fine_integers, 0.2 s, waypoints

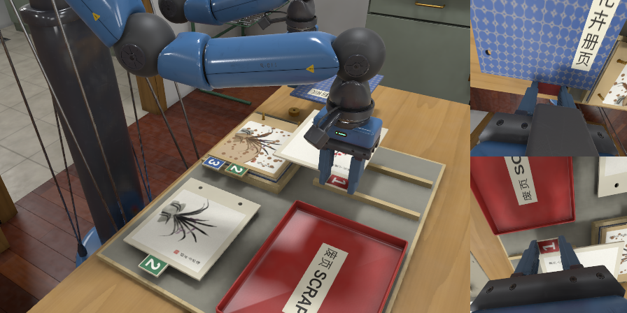R 581 -49 91, 0 -1 -100, -100 -1 0, 39. L 351 263 88, 0 0 -100, 1 -100 0, 39. Base. Camera 747 -600 558, -45 66 -60, 84 54 -4
58130,-4949,9081,22272,-22086,107,3918,35107,26349,8823,-31398,-150,36,3938,0,0,0

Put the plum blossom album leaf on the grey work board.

61415,-4656,7806,22324,-22135,122,106,35111,26349,8862,-31394,-152,-20,2942,1,10,0
